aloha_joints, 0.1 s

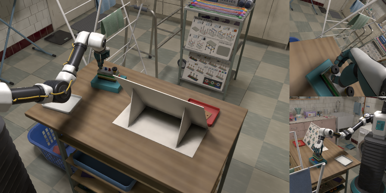R joints 51 25 64 29 -81 -18, 638 -424 132, -1 0 -100, 99 13 -1, 32, tips 15 23 125, 24 70 125, 6 70 125, -10 41 63, -22 39 56. Torso joints 360. Base. Camera -612 -786 993, 76 7 -65, 9 -100 -1
[0.896, 0.433, 1.118, 0.500, -1.409, -0.311, 0.33, 0.015, 0.023, 0.125, 0.024, 0.070, 0.125, 0.006, 0.070, 0.125, -0.010, 0.041, 0.063, -0.022, 0.039, 0.056, 0.360, 0.000, 0.000, 0.000]

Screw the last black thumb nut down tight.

[1.006, 0.466, 0.931, 0.695, -1.455, -0.689, 0.31, 0.015, 0.026, 0.125, 0.024, 0.068, 0.125, 0.006, 0.068, 0.125, -0.010, 0.040, 0.065, -0.021, 0.039, 0.059, 0.360, 0.000, 0.000, 0.000]
